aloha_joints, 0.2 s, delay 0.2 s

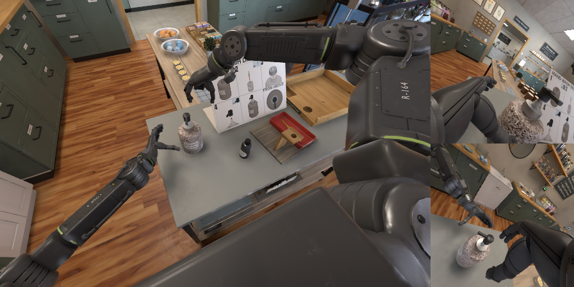R joints 107 55 -109 101 109 -46 -18, 539 -176 1123, 2 1 -100, 54 84 1, 60, tips 12 3 105, 20 75 106, 5 75 105, -8 33 55, -18 33 49. L joints 35 29 -66 96 -19 -19 146, 547 -46 984, 20 -94 -26, -98 -21 0, 81, tips 13 29 91, 18 -108 91, 3 -108 93, -11 -109 90, -25 -102 74. Torso joints 821. Base. Head -25 54. Camera 120 -32 1482, 53 -25 -81, -42 -91 0
[0.613, 0.511, -1.152, 1.670, -0.336, -0.338, 2.545, 1.00, 0.013, 0.029, 0.091, 0.018, -0.108, 0.091, 0.003, -0.108, 0.093, -0.011, -0.109, 0.090, -0.025, -0.102, 0.074, 1.867, 0.954, -1.905, 1.763, 1.903, -0.811, -0.317, 0.74, 0.012, 0.003, 0.105, 0.020, 0.075, 0.106, 0.005, 0.075, 0.105, -0.008, 0.033, 0.055, -0.018, 0.033, 0.049, 0.821, 0.000, 0.000, 0.000, -0.435, 0.943]

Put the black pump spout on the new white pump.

[0.641, 0.637, -1.158, 1.790, -0.259, -0.348, 2.542, 1.00, 0.013, 0.030, 0.091, 0.018, -0.108, 0.092, 0.004, -0.109, 0.093, -0.011, -0.109, 0.090, -0.025, -0.103, 0.071, 1.881, 0.988, -1.895, 1.768, 1.924, -0.848, -0.346, 0.74, 0.012, 0.003, 0.104, 0.020, 0.075, 0.105, 0.005, 0.075, 0.105, -0.008, 0.034, 0.055, -0.018, 0.033, 0.050, 0.822, 0.000, 0.000, 0.000, -0.435, 0.942]
